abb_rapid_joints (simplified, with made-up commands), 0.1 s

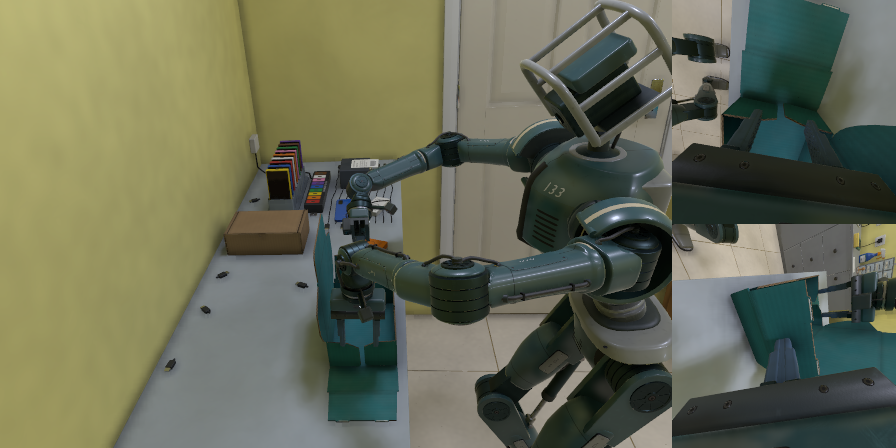R joints 70 52 -80 85 129 -61 15, 504 -152 120, -1 80 -60, -1 60 80, 0. L joints 96 26 -110 87 96 -72 -31, 505 105 82, 3 -2 -100, 100 -2 3, 60. Torso joints 375. Base. Camera 446 1042 874, 8 -88 -48, -100 -6 -7
T_ROB_R: MoveAbsJ [70.2,52.0,-80.0,84.9,129.4,-60.8,14.8], v10, fine, tool0;
T_ROB_R: g_MoveTo 0.0;
T_ROB_L: MoveAbsJ [95.9,25.5,-109.6,86.7,95.8,-71.9,-31.5], v10, fine, tool0;
T_ROB_L: g_MoveTo 59.8;
Set_torso [375.2];
Set_base [0.0,0.0,0.0];

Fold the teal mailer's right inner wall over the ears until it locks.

T_ROB_R: MoveAbsJ [70.1,51.7,-80.0,84.4,129.4,-60.8,14.6], v20, fine, tool0;
T_ROB_L: MoveAbsJ [95.0,25.1,-109.9,85.5,96.2,-72.0,-32.2], v50, fine, tool0;
T_ROB_L: g_MoveTo 60.3;
